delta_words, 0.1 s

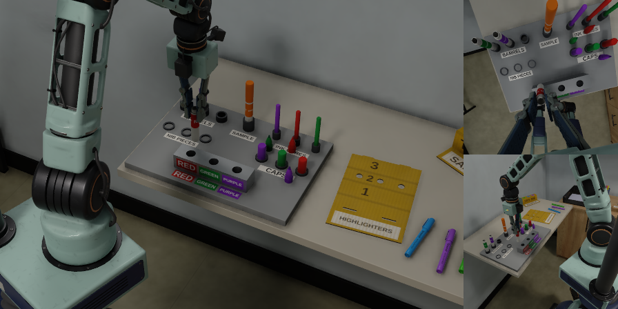R -78 1104 1355, 1 100 2, 89 0 -45, 18. Base. Camera 1270, 0 67 74, 100 0 0

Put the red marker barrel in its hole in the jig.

R left 9 down 10 near 21 tipaway 0 close 10 B500500500
